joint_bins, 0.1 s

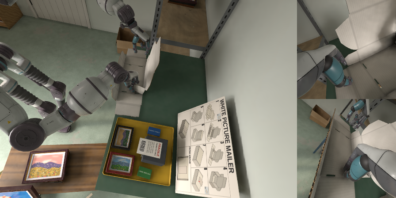R joints 70 29 -54 99 50 -67 -22, 749 -8 873, 25 -15 -96, 36 93 -5, 0, tips 15 41 153, 26 57 152, 10 57 75. L joints 71 61 -58 106 52 -51 49, 748 283 909, 5 -26 -97, -100 2 -6, 32, tips 21 -21 153, 22 -94 155, 9 -54 93. Torso joints 480. Base. Camera 818 -557 1692, 4 51 -86, 98 14 12

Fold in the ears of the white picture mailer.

128 128 128 128 128 128 128 1 128 128 128 128 128 128 128 128 128 126 123 130 124 122 132 135 71 128 128 128 128 127 128 128 128 128 128 128 128 128
